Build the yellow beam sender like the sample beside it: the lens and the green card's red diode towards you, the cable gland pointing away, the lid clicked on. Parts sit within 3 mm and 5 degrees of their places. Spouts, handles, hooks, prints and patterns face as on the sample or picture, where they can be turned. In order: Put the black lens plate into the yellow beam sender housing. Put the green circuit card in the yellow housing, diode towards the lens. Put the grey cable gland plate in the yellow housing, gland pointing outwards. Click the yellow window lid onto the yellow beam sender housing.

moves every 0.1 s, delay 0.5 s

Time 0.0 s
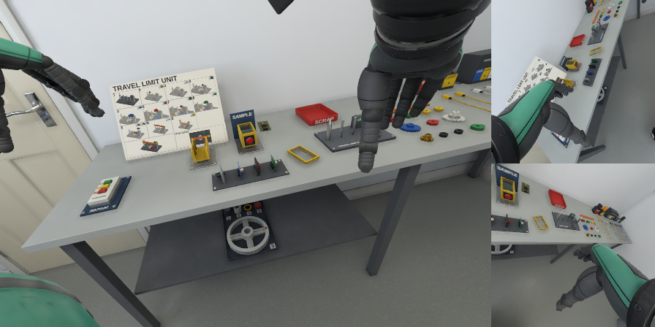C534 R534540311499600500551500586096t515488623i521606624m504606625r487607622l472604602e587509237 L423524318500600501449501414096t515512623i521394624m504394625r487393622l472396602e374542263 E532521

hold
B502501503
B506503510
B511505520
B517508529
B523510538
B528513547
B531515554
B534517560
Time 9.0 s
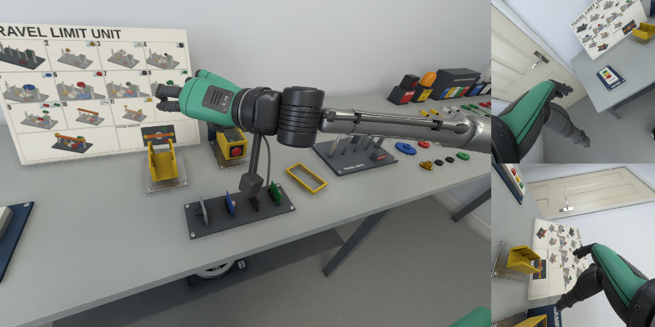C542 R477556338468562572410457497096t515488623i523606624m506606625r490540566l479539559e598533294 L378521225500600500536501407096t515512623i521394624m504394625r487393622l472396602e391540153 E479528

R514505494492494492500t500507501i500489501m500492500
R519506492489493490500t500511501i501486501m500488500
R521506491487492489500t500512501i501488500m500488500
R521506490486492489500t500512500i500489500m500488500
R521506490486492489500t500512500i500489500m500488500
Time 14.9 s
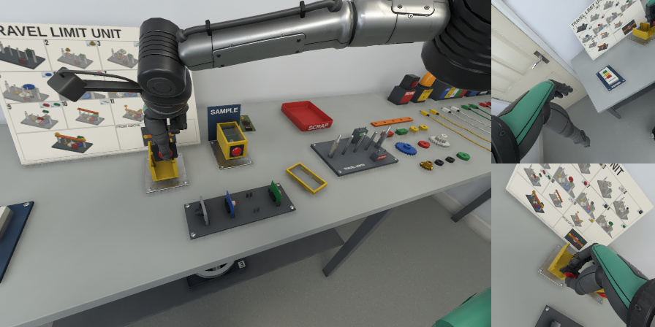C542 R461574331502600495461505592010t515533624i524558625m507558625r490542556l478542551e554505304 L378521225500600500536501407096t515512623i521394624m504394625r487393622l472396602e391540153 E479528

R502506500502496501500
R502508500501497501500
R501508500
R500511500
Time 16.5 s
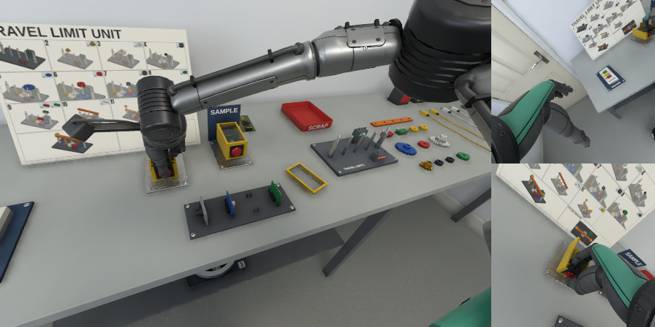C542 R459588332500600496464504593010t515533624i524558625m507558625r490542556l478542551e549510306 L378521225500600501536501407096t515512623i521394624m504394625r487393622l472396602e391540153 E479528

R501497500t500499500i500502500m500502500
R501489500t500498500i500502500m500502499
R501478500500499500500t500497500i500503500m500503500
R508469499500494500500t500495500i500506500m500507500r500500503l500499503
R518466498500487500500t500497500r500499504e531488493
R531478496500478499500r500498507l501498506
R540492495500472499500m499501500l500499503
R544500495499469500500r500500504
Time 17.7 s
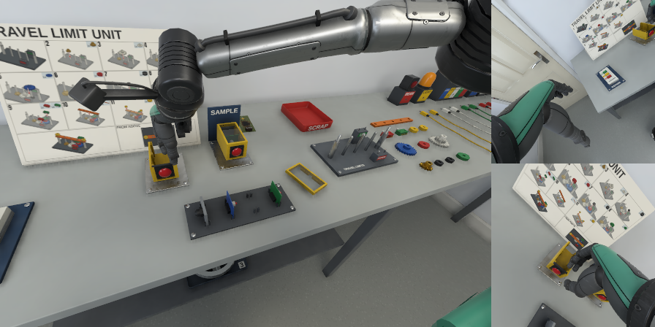C542 R467574331502600497447504585024t515527625i524566626m507567626r490541560l478540554e563506303 L378521225500600501536501407096t515512623i521394624m504394625r487393622l472396602e391540153 E479528

R545501495499468499500r500500501e531521481
R545502495499468499500e523516483
R544502495499468499500e519514485
R543507495499469499500l501499500e514512488
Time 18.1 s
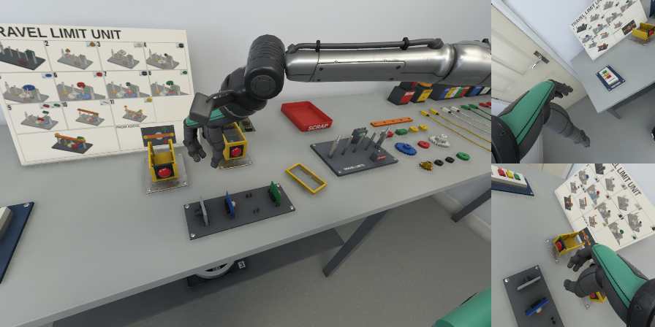C542 R486574329504600498415504552024t515527625i524566626m506567626r490541564l478540557e587515298 L378521225500600500536501407096t515512623i521394624m504394625r487393622l472396602e391540153 E479528

R539514496499471499500
R526520497499480499500
R513522498499490499500
R505515500
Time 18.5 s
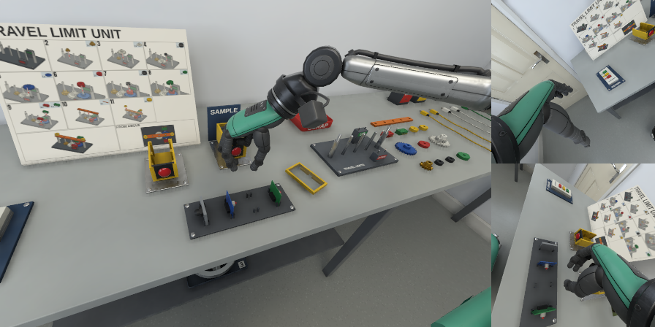C542 R505575327504600500400504506024t515527625i524566626m506567626r490541566l478540559e602525290 L378521225500600500536501407096t515512623i521394624m504394625r487393622l472396602e391540153 E479528

hold
hold
hold
R500506500t500506500i500494500m500494500
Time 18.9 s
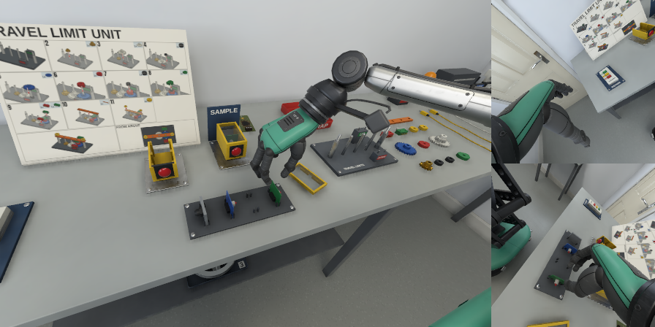C542 R521580325504600502406504467024t515527625i524566626m506567626r490540566l479539559e607530286 L378521225500600501536501407096t515512623i521394624m504394625r487393622l472396602e391540153 E479528

R500511500
R500513500t500506500i500494500m500494500
R500510500t500506500i500494500m500494500
R500506500t500505500i500494500m500494500
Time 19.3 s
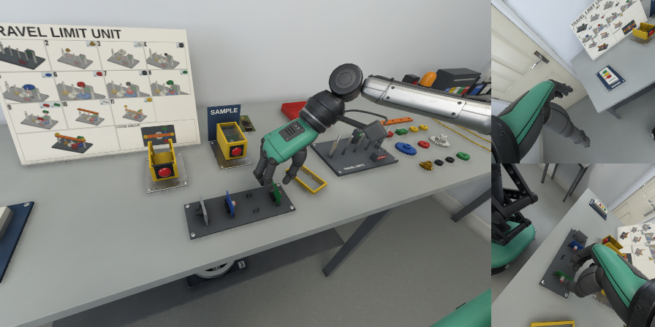C542 R522584325505600502407505465024t515527625i524566626m506567626r490540566l479539559e607531286 L378521225500600500536501407096t515512623i521394624m504394625r487393622l472396602e391540153 E479528

Rt500505500i500494500m500494500
Rt500506499i500494499m500494499
Rt500506499i500495499m500495499
Rt500503499i499498499m500498499
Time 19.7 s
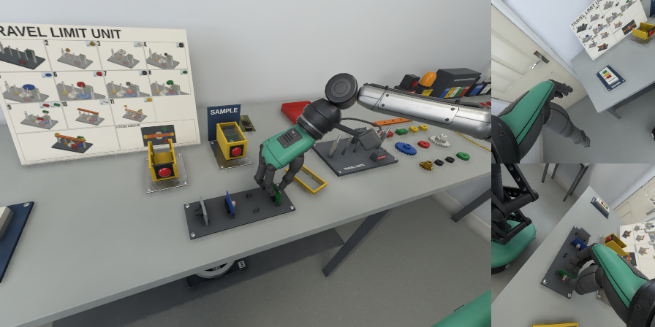C542 R522588325505600502407505465012t515533625i524560626m506560626r490540566l479539559e607531286 L378521225500600500536501407096t515512623i521394624m504394625r487393622l472396602e391540153 E479528

R500498500t501507497i499497499m500497498r500500498l500501499
R500495500t501512496i498495498m500496497r500500497l501500497
R500490500m500495497
R500484499t501512496r500500497l501500497
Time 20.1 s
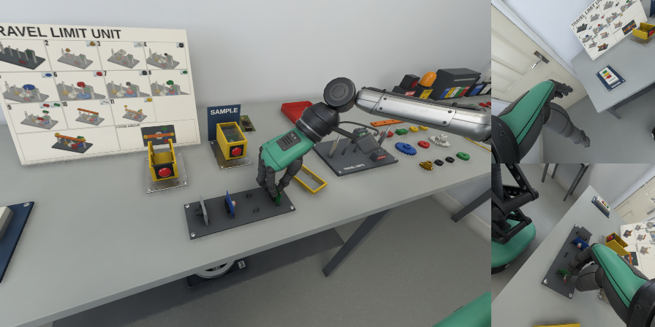C542 R522589325505600502407505465000t515538625i524553626m506553626r490540566l479539559e607532286 L378521225500600500536501407096t515512623i521394624m504394625r487393622l472396602e391540153 E479528

R498477500500501500500r500500497
R492468502500506500500i499495498l500500498
R483462505500512500500r500500497l500500498e494487506
R470471508500520500500e487483509
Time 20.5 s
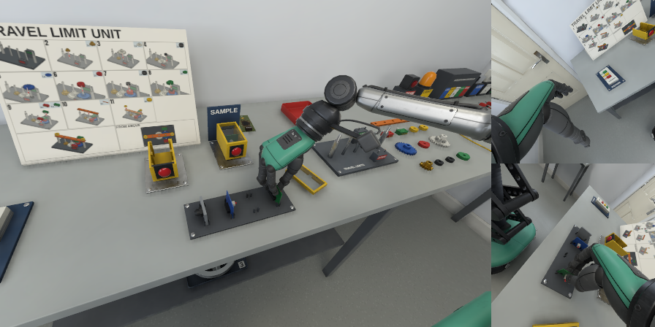C542 R522588325505600502407505465000t515539624i524552625m506553625r490540564l479539557e607532286 L378521225500600500536501407096t515512623i521394624m504394625r487393622l472396602e391540153 E479528

R460484511500528500500r500501497l500501498e483482513
R455494512500531500500
R454498513500532500500
R454499513501532500500r499501498l500501499
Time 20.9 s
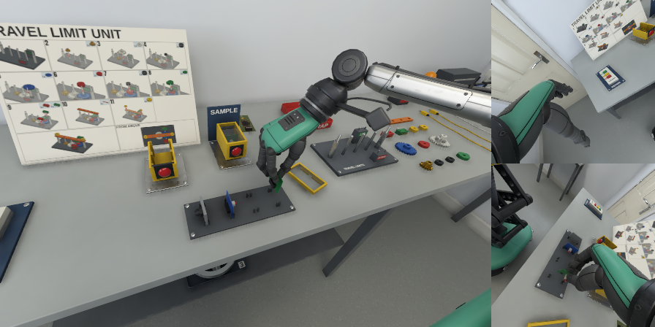C542 R520577326505600502404505471000t515540624i524552625m507553625r490540561l479539555e606530286 L378521225500600500536501407096t515512623i521394624m504394625r487393622l472396602e391540153 E479528

R454499512501532500500
R454499512501532501500e459472515
R454499513501532501500r500501499l500501499
R454499513501532500500
